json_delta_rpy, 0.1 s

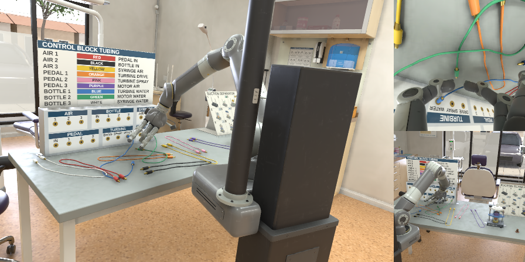R 697 173 890, 15 41 -90, -83 55 11, 17, tips 0 -21 158, 30 125 157, 0 19 160, -30 125 157. Base. Camera -573 540 1283, 87 -44 -24, -43 -90 10

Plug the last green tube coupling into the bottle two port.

{"arm": {"position": {"x": -0.1, "y": 0.0, "z": -5.6}, "grip": 0.10, "thumb": {"thumb_x": 0.0, "thumb_y": 1.1, "thumb_z": -0.2}, "index": {"index_x": 0.0, "index_y": -0.9, "index_z": 0.9}, "middle": {"middle_x": 0.0, "middle_y": -1.9, "middle_z": -1.2}, "ring": {"ring_x": 0.0, "ring_y": -1.7, "ring_z": 1.0}}}
